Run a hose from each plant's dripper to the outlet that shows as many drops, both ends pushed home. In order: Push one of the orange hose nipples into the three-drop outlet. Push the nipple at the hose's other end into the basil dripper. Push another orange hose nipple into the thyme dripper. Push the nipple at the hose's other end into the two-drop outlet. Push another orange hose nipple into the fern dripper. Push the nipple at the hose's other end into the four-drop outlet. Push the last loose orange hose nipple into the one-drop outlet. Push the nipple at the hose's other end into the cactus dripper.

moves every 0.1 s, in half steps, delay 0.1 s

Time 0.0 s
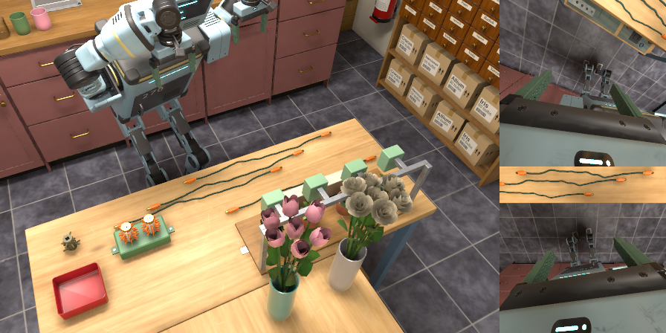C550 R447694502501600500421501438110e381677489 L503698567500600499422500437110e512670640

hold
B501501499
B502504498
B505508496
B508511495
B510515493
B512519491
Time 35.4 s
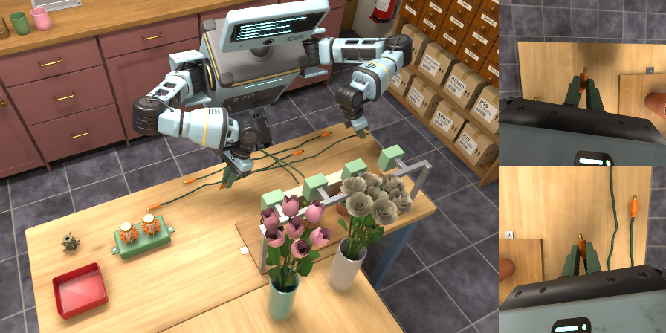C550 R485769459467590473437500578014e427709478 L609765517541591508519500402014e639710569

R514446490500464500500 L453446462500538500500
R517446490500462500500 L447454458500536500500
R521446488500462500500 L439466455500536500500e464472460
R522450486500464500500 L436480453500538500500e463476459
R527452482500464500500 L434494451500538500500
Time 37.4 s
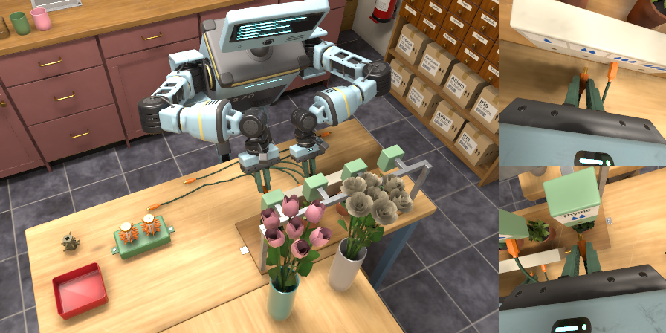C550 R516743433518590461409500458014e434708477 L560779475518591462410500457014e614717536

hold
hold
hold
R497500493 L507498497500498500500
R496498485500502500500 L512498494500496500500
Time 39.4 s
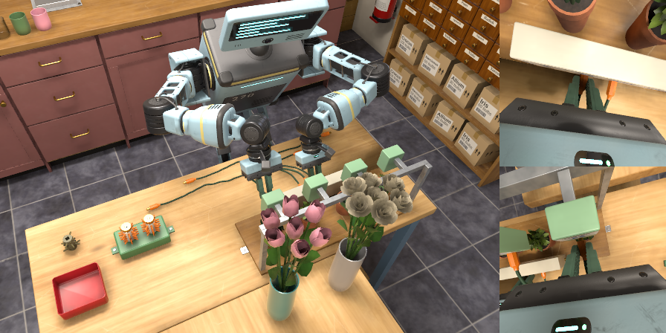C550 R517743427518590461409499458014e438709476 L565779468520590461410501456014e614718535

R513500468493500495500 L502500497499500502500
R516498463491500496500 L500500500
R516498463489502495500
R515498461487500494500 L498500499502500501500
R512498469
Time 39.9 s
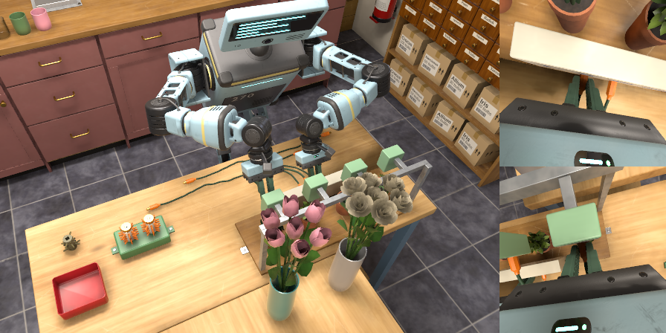C550 R518743424518590461409499458014e439709475 L565779468519590460410500456014e615719535

R503498485493500495500
R498498499498500499500
R498500503500500500500
R497500505 L500500503502500501500
hold
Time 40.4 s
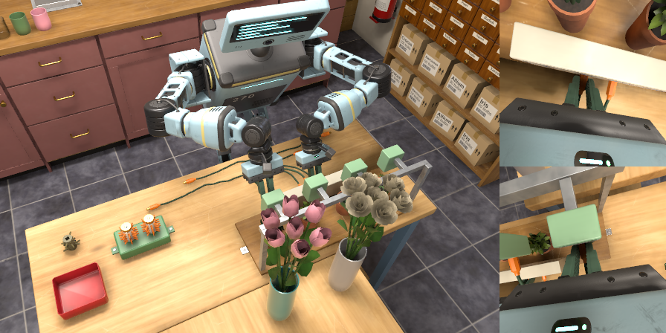C550 R518743424518590460409500458014e438709475 L565779468519590461410500456014e615718535

hold
R497500505502500501516 L499500502500500500516
hold
L499500502
hold
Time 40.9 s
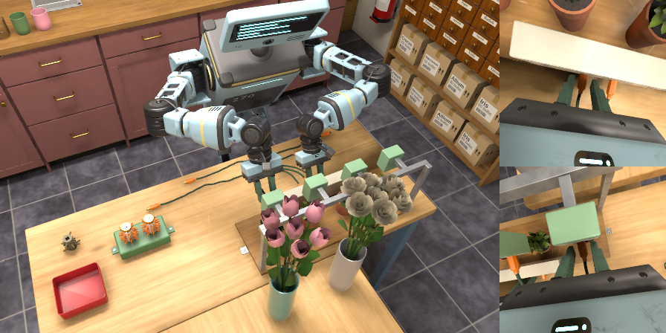C550 R517743425518590460409500458030e438709475 L564779468519590461410500456030e615718535

R499496502 L500496503
R494486508500502500500 L498486506500498500500e498482503
R480476515500508500500 L495474514500492500500e495474504
R461472521500516500500e469480513 L493468524500484500500e493478503
R441480525500524500500e454480517 L495470531500474500500
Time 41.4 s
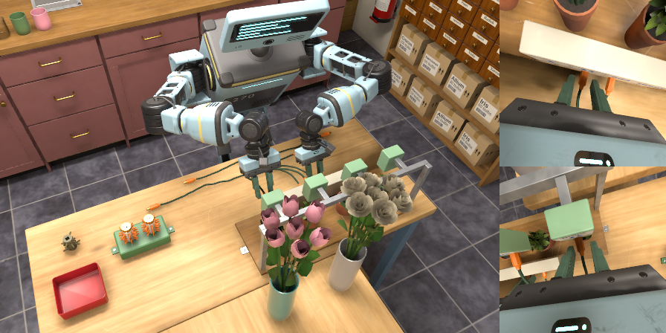C550 R514740427517590459408500462030e436708476 L564775471520590462412500452030e614715536

R426494526500532500500 L497476532500466500500
R417508525502536501500 L499484533500464500500
R414514523502536501500 L498490535502462501500
R416522519500536500500 L496492537503462500500
R417526518500538500500 L495492535501462498500
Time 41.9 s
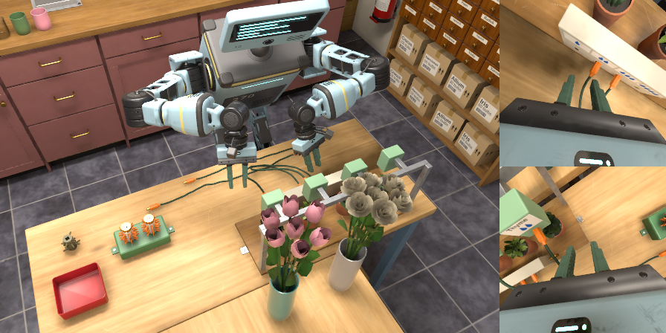C550 R493740434503590456400500491030e422706481 L563770480531591471432499427030e612711536

R417530518502538501500 L492496536500462500500
R418532516502538501500 L492500536500462500500
R419536514500538500500e450514523 L492502536500462500500
R419538514500536500500e452520523 L491502538500462500500
R421538516500536500500e455524522 L489504536500462500500e485492494
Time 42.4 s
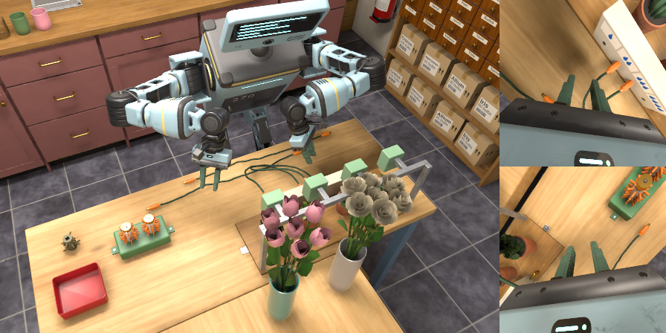C550 R471749438488590458404500527030e407711486 L561769490539590484462500407030e607709533

R422540514502538501500 L489506536502462501500e480476498
R423540512502538501500 L489508536502462501500e477472498
R422542514500536500500 L488510535500462500500e481484496
R422542514500536500500 L486512534500462500500
R422542514501538498500 L484512533500462500500
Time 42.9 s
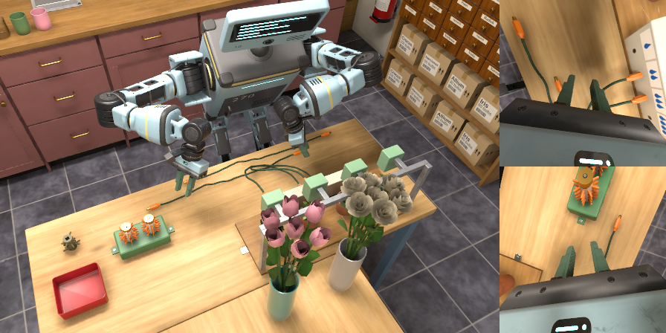C550 R450760442475590465419500558030e395718493 L558772500542591498497500400030e602705532

R425542513500538500500 L484510533500462500500
R425542513502536501500 L484510533500462500500
R429540514500536500500 L484512530500462500500
R435538513500536500500 L485512529500464500500
R449530511500528500500 L487508522502470501500
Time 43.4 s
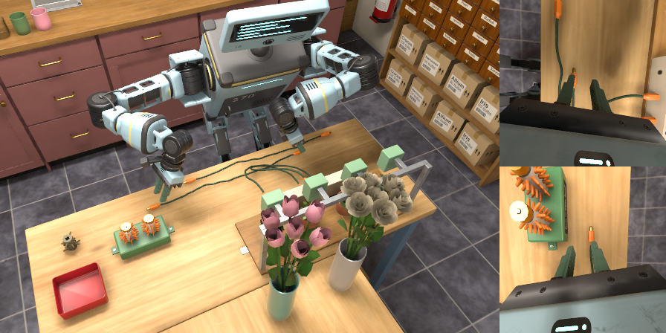C550 R429772446465591476444500583030e385726501 L553775508540591513533500405030e600706530

R467518506500520500500 L491504516502480501500
R483508503500512500500 L496502509500488500500
R494502501
L500502500
R500500500
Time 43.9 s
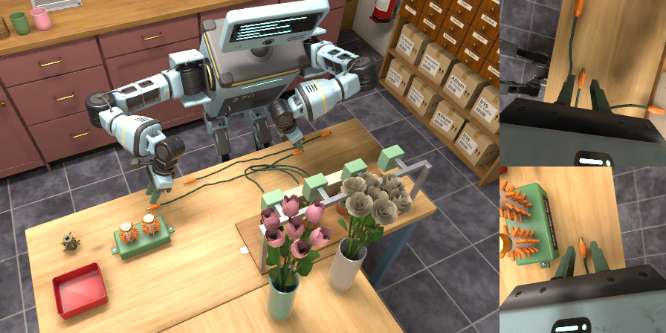C550 R423775447462591481456500590030e382729504 L551776511538591519545500411030e599707530

hold
hold
R504514498 L503512500500500500496
R505530496 L504528498
R505542496500502500500 L504540498500498500500e502518494
R505546496 L503544500e502518494
